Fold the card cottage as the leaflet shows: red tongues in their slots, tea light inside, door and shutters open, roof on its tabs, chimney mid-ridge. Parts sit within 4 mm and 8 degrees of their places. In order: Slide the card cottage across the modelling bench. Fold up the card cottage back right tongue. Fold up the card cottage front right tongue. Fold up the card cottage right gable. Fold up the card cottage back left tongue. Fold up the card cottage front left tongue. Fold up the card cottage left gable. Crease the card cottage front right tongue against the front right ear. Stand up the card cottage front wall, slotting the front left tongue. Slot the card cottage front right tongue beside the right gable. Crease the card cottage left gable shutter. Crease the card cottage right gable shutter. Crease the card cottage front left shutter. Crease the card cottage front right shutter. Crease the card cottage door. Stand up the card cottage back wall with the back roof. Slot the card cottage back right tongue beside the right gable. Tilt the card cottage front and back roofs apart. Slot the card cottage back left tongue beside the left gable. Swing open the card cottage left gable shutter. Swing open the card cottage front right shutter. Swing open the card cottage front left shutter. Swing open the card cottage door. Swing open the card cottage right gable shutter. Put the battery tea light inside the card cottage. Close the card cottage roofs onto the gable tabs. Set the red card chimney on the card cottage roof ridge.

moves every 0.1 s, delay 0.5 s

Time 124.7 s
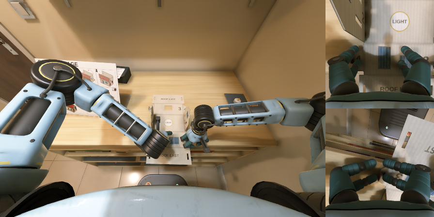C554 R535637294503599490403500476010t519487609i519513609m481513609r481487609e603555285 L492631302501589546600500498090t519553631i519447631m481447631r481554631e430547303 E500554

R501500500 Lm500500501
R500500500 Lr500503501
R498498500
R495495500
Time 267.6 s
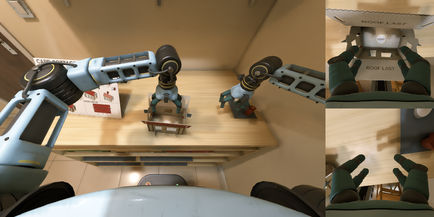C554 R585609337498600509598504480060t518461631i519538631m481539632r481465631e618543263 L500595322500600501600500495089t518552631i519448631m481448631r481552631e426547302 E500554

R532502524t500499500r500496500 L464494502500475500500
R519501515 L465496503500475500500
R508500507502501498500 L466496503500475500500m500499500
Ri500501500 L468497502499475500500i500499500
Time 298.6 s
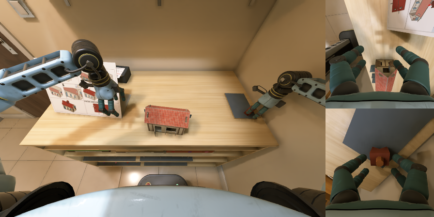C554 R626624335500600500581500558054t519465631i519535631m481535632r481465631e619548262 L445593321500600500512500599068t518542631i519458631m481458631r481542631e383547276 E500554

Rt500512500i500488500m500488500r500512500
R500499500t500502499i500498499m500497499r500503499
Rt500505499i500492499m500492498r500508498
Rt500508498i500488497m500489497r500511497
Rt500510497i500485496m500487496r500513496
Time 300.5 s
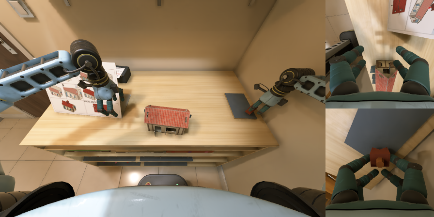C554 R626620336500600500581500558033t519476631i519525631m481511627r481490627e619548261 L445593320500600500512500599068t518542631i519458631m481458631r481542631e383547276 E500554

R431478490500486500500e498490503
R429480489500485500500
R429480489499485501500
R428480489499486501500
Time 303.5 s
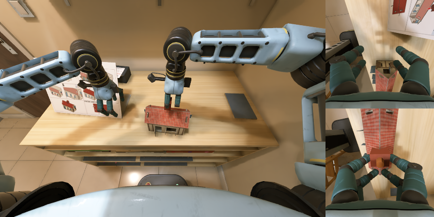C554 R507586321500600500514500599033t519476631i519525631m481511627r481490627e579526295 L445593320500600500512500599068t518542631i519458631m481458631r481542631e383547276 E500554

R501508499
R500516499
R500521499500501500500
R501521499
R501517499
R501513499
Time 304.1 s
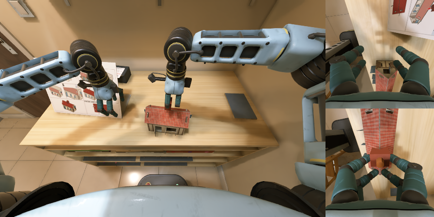C554 R507586321500600500514500599033t519476631i519525631m481511627r481490627e579526295 L445593320500600500512500599068t518542631i519458631m481458631r481542631e383547276 E500554

R501510499
R500507499
R500505499
hold
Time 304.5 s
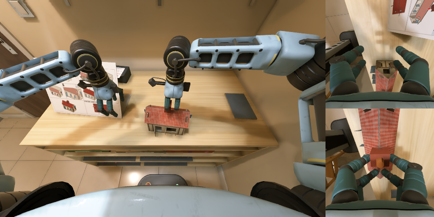C554 R507592321500600500515500599033t519476631i519525631m481511627r481490627e579529296 L445593320500600500512500599068t518542631i519458631m481458631r481542631e383547276 E500554

hold
R500500499
hold
hold
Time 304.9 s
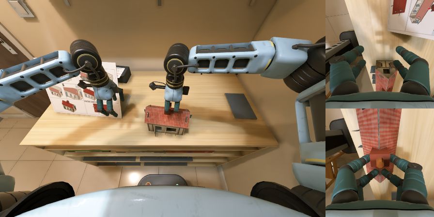C554 R507596321500600500515500599033t519476631i519525631m481511627r481490627e579530297 L445593320500600500512500599068t518542631i519458631m481458631r481542631e383547276 E500554

R501500499
R500500499500500500500
hold
R500500499
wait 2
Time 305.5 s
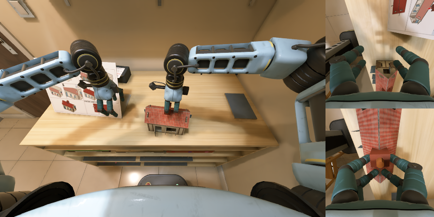C554 R507596321500600500515500599033t519476630i519525631m481511627r481490627e579530297 L445593321500600500512500599068t518542631i519458631m481458631r481542631e383547276 E500554

hold
hold
hold
hold
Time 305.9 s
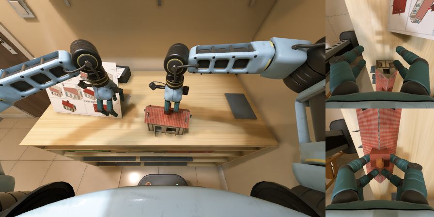C554 R507596321500600500515500599033t519476631i519525631m481511627r481490627e579530297 L445593320500600500512500599068t518542631i519458631m481458631r481542631e383547276 E500554

Rt500505499i500491498
Rt500501500i500499500
Rt500498500i500502500m500502500r500498500
Rt500496500i500504500m500504500r500496500
Rt500490500i500509500m500515502r500484502
Rt500485500i500514500m500522503r500477503
R501499499t500491500i500509500m500521503r500479503
Rm500515502r500485502
Rr500492501
hold
R501495499m500502500
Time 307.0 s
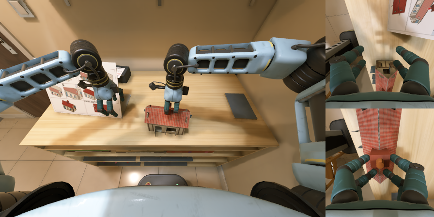C554 R507596321500600500515500599045t519469631i519531631m481518628r481482628e579530297 L445593320500600500512500599068t518542631i519458631m481458631r481542631e383547276 E500554

R501486499r500498500
R502475498
R503465498m500501500
R511463497
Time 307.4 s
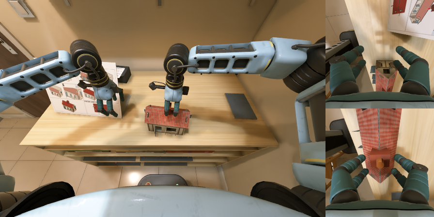C554 R507596321500600500515500599059t519462631i519538631m481536631r481464631e579530297 L445593320500600500512500599068t518542631i519458631m481458631r481542631e383547276 E500554

R526469496
R543478494
R557486491
R566492489e552504467
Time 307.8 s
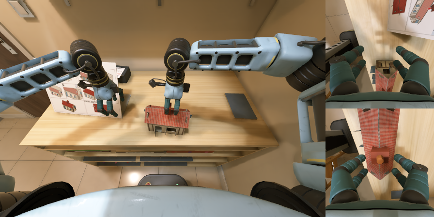C554 R507589321500600500515500599059t519462631i519538631m481537631r481462631e580528296 L445593320500600500512500599068t518542631i519458631m481458631r481542631e383547276 E500554

R570496487
R570499485
R567501484
R560502484
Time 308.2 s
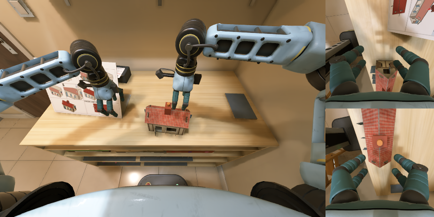C554 R518581320500600500515500599059t519462631i519538631m481537631r481462631e590526290 L445593320500600500512500599068t518542631i519458631m481458631r481542631e384547276 E500554

R549502486
R535502489
R520501494
R509501497
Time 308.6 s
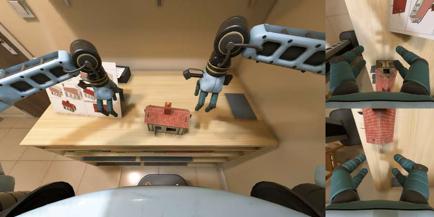C554 R540580316499600501515500599059t519462631i519538631m481537631r481462631e607530277 L445593320500600500512500599068t518542631i519458631m481458631r481542631e383547276 E500554

hold
hold
hold
hold
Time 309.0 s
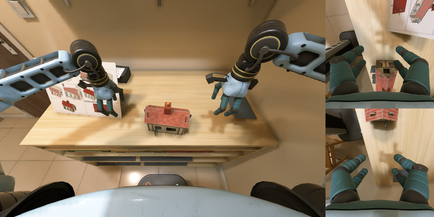C554 R553580312499600500515500599059t519462631i519538631m481537631r481462631e614534268 L445593321500600500512500599068t518542631i519458631m481458631r481542631e383547276 E500554

hold
hold
hold
hold
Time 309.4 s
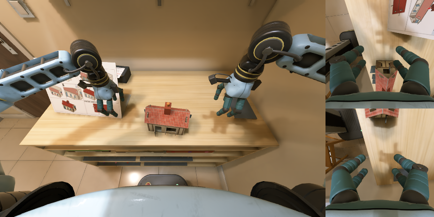C554 R554581312500600500515500599059t519462631i519538631m481537631r481462631e615535267 L445593321500600500512500599068t518542631i519458631m481458631r481542631e383547276 E500554

hold
hold
hold
hold
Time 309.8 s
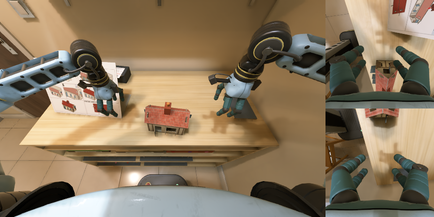C554 R554581312500600500515500599059t519462631i519538631m481537631r481462631e615535267 L445593321500600500512500599068t518542631i519458631m481458631r481542631e383547276 E500554

hold
hold
hold
hold
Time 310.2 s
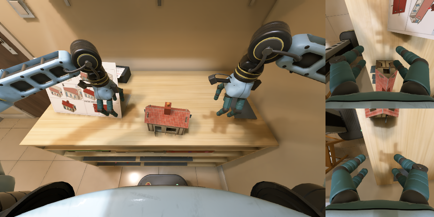C554 R554581312500600500515500599059t519462631i519538631m481537631r481462631e615535267 L445593321500600500512500599068t518542631i519458631m481458631r481542631e383547276 E500554

done
